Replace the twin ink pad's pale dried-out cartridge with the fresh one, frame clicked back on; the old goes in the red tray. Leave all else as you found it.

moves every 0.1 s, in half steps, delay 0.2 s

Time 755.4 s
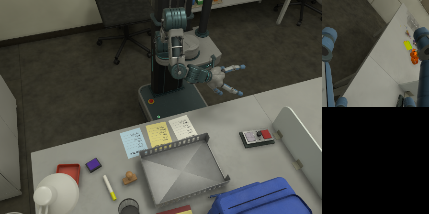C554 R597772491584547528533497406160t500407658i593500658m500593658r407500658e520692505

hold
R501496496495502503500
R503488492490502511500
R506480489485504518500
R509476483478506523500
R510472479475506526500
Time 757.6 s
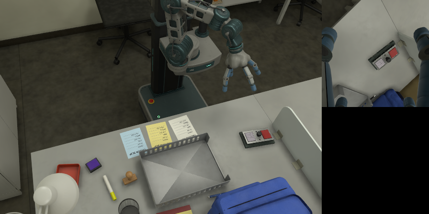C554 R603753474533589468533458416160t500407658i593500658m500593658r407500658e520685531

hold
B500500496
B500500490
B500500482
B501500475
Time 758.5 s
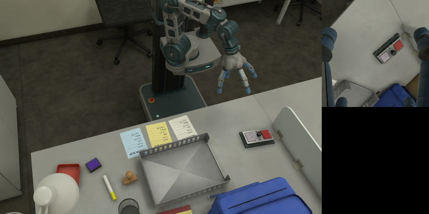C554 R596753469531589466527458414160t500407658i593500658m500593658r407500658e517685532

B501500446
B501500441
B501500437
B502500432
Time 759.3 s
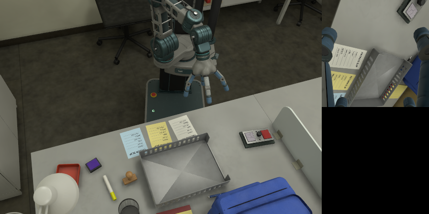C554 R555753456517589458496458409160t500407658i593500658m500593658r407500658e503685542

B502500417
B502500416
B502500415
B502500414
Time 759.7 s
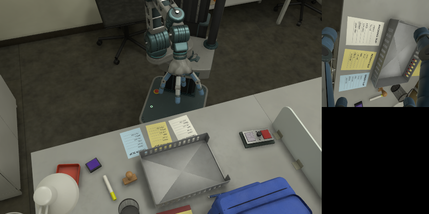C554 R526753456507589455475458413160t500407658i593500658m500593658r407500658e496685552

B502500415
B502500416
B502500417
B502500419
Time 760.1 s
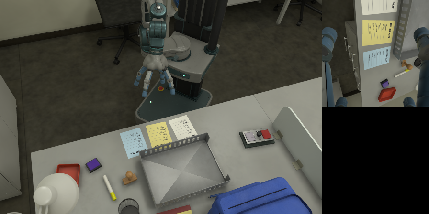C554 R496753463495589455453458422160t500407658i593500658m500593658r407500658e491685563

B502500422
B502500425
B501500428
B501500433
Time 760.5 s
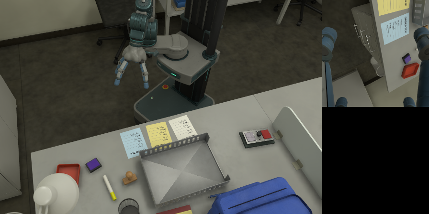C554 R470753476484589457436458436160t500407658i593500658m500593658r407500658e489685575

B501500437
B502500442
B502500447
R502500498 B501500453
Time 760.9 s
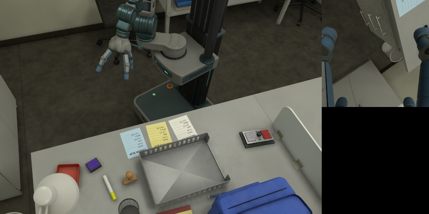C554 R451753492476589461424458451160t500407658i593500658m500593658r407500658e490685585

B501500459
B501500465
B501500472
B500500478
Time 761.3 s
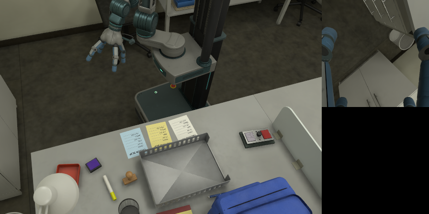C554 R440753506470589465418458462160t500407658i593500658m500593658r407500658e492685592

B500500484
R500500498 B500500491
B502500500
B509500512
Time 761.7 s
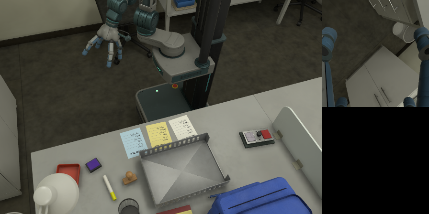C554 R435753513468589467415458468160t500407658i593500658m500593658r407500658e493685595

B520500526
R498502498 B531501541
B541502553
R501500496 B548503562
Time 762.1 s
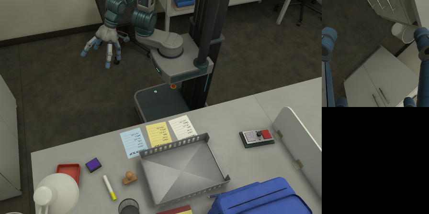C554 R433753509469589466416457466160t500407658i593500658m500593658r407500658e489685592

B553503567
B556504571
B556504571
B553503567
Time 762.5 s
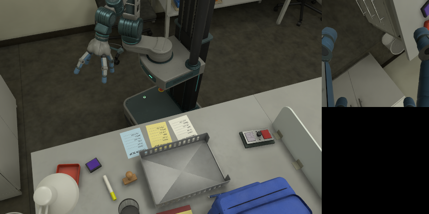C554 R428753481475589461424458451160t500407658i593500658m500593658r407500658e468685574

B548503558
B541502550
B531501538
B519501524
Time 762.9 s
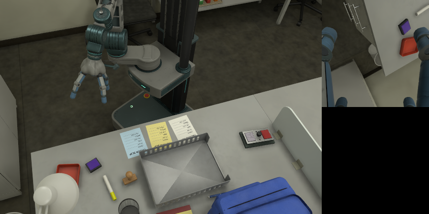C554 R429753450484589457435458437160t500407658i593500658m500593658r407500658e448685549

R501498504 B508500510
R499498504
hold
hold
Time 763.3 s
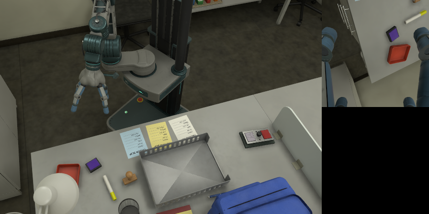C554 R430753438487589456441458432160t500407658i593500658m500593658r407500658e442685538

hold
R524502500500498498500t500512500i488500500m500488500r512500500 B500500500
R553504501503498496500
R581506499503496494500t500511499i489500499m500489499r511500499
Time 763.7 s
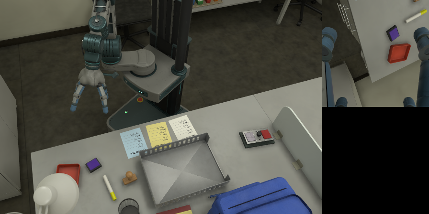C554 R430753438487589456440458432160t500407658i593500658m500593658r407500658e442685538

R598506498503496492500t500510499i490500499m500490499r510500499
R608506500503494492500t500512500i489500500m500489500r511500500
R611508500503494492500t500512500i488500500m500488500r512500500
R611508500504494490500t500513500i488500500m500488500r512500500
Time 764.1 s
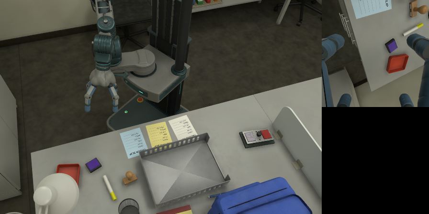C554 R445754439491590457440461430137t500422657i579500657m500579657r421500657e439686536

R609508500504494490500t500512500i488500500m500488500r512500500
R610508498503494492500t500512500i488500500m500488500r512500500
R612508498503494492500t500512500i488500500m500488500r512500500
R611508500503494492500t500512500i488500500m500488500r512500500
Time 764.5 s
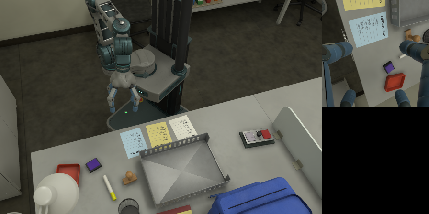C554 R468756439498591459441466427107t500439657i564500658m500564658r435500657e436686527

R609508500503494494500t500512500i488500500m500488500r512500500
R609506500503494494500t500505500i488500500m500488500r512500500
R612508498501494494500t500504500i495500500m500495500r505500500
R609508500501494494500i495500500m500495500r505500500
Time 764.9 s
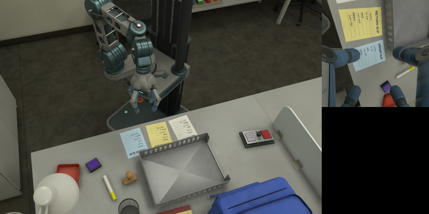C554 R492757439503592461442470424077t500454658i550500658m500550658r450500658e441685514

R609508500501494494500t500506499i493500498m500493498r507500498
R609506500501494494500t500501500i499500500m500499500r501500500
R610508498501494496500i499500500m500499500r501500500
R610508498501494496500i501500501m500501501
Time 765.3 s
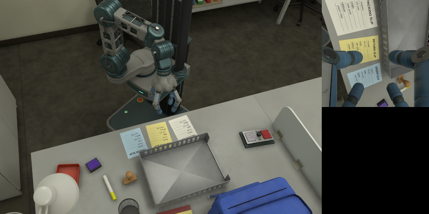C554 R515759439508592463444473421064t500459657i542500657m500542657r458500657e453684502

R611508500501494496500
R609506500
R609506500500496498500
R612508498500494498500
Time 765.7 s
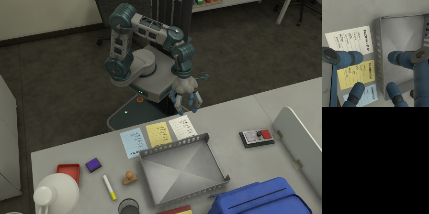C554 R538761439511593464447475419064t500459657i542500658m500542658r459500657e469685493

R612508498
R609508500498496498500
R609506500498496498500
R609506500498494500500
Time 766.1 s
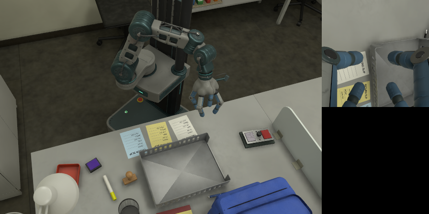C554 R561762439513593465449476417064t500459657i542500658m500542658r459500657e489689487

R612508498
R612508498498496500500
R610508498498496500500
R610510498498496502500
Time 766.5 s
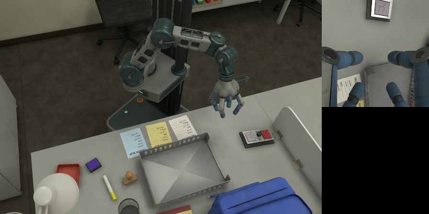C554 R585764439514593465452476416064t500459657i542500658m500542658r459500657e510695483

R612514498498496502500
R609518500498496502500
R606526499498496502500
R595538500
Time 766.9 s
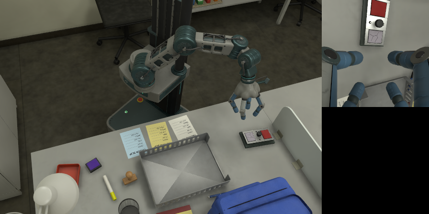C554 R608766438513593466454475415064t500459657i542500658m500542658r459500657e534702482

R581550499498496500500
R553548497
R527542498
R507524497
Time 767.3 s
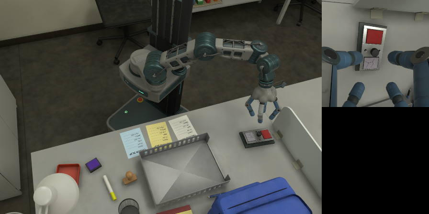C554 R628774438513593466457474414064t500459657i542500658m500542658r459500657e556712484

hold
hold
hold
R489514492t500506500i493500500m500493500r505500500
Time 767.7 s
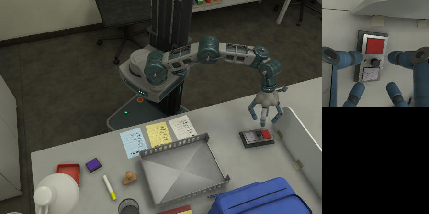C554 R631779438513593465457474414064t500459657i542500658m500542658r459500657e558716484

R481532481t500512500i487500500m500487500r512500500e481518481
R483552471t500512500i487500500m500487500
R493562470500500500500t500502500i497500499m500497499r501500500
R500560476t500507498i489500496m500489496r510500497
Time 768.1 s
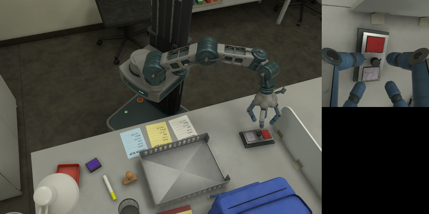C554 R629783436513593465457474414052t500465658i536500658m500536658r464500657e556717482

R503548480t500504500i497500500m500497500r505500500
R505536485r503500501
R504526490t500502500i498500500m500498500r502500500
R503512496t500510496i485500494m500485494r514500494
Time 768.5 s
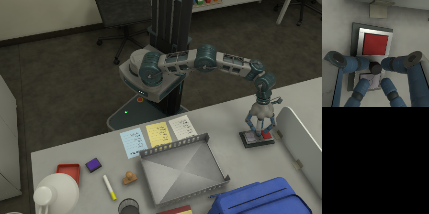C554 R629794431513593465457473414033t500473657i525500656m500525656r473500656e556723478

Rt500499500i501500500m500501500r501500500
R500500500r497500502
Ri508500503m500507503r493500503
Ri503500502m500503502r496500502
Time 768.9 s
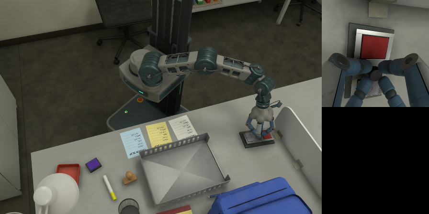C554 R629798429513593465457474414023t500479655i520500655m500521655r479500655e557725477

Rt500511501i490500501m500489501r510500501
Ri488500500
Rt500503499i493500498m500493498r506500498
Rt500508494i486500492m500484491r516500491
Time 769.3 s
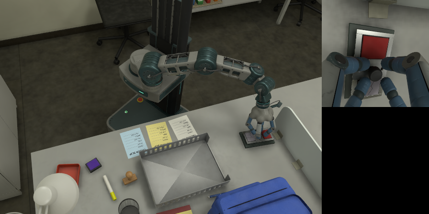C554 R630798430513593465457474414029t500476658i525500658m500525658r476500658e557725477

Rt500515490i476500485m500474483r526500484
Rt500514492i478500487m500477486r524500486
Rt500510495i482500490m500481489r520500489
R500496500t500510495m500480489
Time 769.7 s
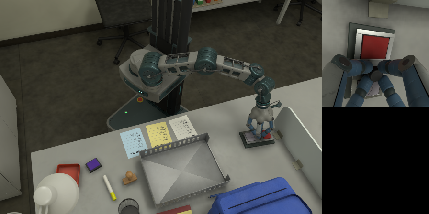C554 R629798429513593465457474414018t500482656i518500657m500519657r481500657e557725477

R500490500
R500482500
R498476502
R498474500
R500476500
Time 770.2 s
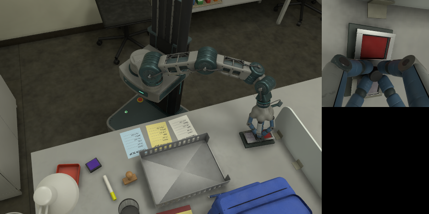C554 R630796430513593465457474414019t500481656i518500657m500519657r480500657e557725477

R500486500t500511494i481500489m499479488r522500488
Rt500513493i478500487m499476486r524500486
Rt500515492i476500485m499473483r527500483
Ri475500484m499472482r528500482
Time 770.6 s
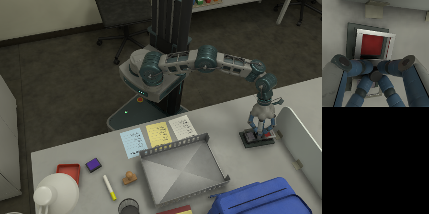C554 R629792429513593465457474414018t500481656i518500657m500519657r480500657e557723478

R497498504m499473483
R487492516503498496500m499473483
R474486532503498492500
R457488550505500493500
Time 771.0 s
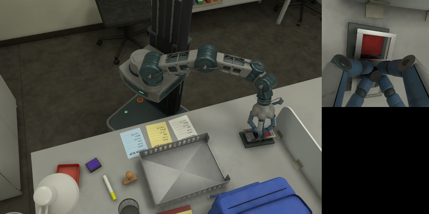C554 R629792430513593465457474414018t500482656i518500656m500519657r481500657e556723478

R450498567505500495500
R445508576504500501500
R443516574503500505500
R453530563503502509500
